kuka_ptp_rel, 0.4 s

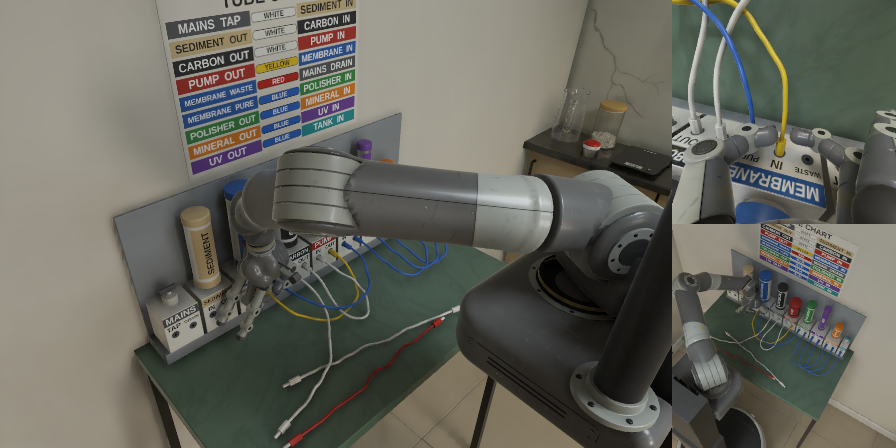R joints -60 77 -54 91 -99 -52 77, 640 193 936, 15 -15 -98, -16 97 -17, 13, tips 0 -19 158, 30 120 161, 0 17 160, -30 125 157. Torso joints 969. Base. Camera -139 623 1715, 65 -53 -55, -63 -78 0

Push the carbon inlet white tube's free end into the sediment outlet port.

PTP_REL {A1 -5.77, A2 -6.84, A3 0.13, A4 10.42, A5 1.03, A6 2.70, A7 -12.41}
GRIP(13.5)
SET_index({index_x 0.0, index_y 1.0, index_z -0.3})
